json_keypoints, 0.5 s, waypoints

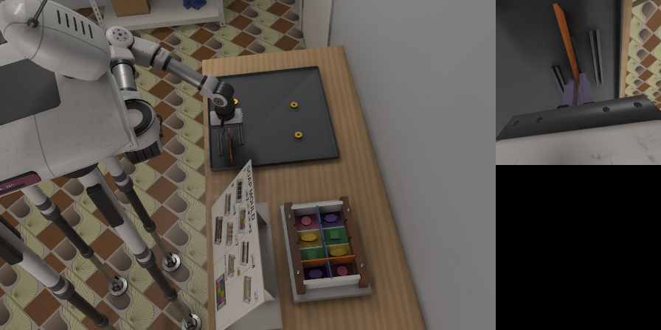R 536 170 39, 0 1 -100, -95 30 0, 7. Base. Camera 297 -845 1336, 16 55 -82, 93 -37 -7
{"arm": {"points": [535.0, 168.4, 159.4, 548.3, 165.6, 39.4, 522.7, 173.7, 39.4]}, "base": [0.0, 0.0, 0.000]}

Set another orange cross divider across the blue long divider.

{"arm": {"points": [534.9, 168.5, 168.4, 545.0, 166.8, 48.4, 526.0, 172.8, 48.4]}}
